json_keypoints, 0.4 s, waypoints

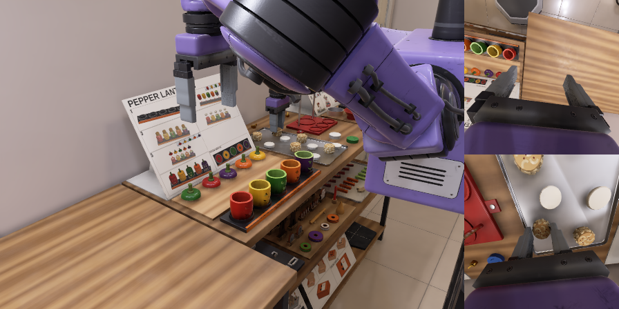R 585 -476 838, 0 0 -100, 13 99 0, 37. L 383 259 1153, 0 0 -100, 13 99 0, 94. Base. Camera 31 760 1341, 48 -77 -42, -86 -52 -2
{"right": {"points": [584.8, -476.6, 957.7, 580.9, -504.5, 837.6, 588.3, -448.4, 837.7]}, "left": {"points": [383.2, 259.6, 1272.7, 390.5, 315.7, 1152.5, 375.6, 202.7, 1152.9]}, "base": [0.0, 0.0, 0.000]}

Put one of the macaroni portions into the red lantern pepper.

{"right": {"points": [580.1, -459.8, 1025.3, 576.5, -485.3, 905.2, 583.9, -433.4, 905.4]}}
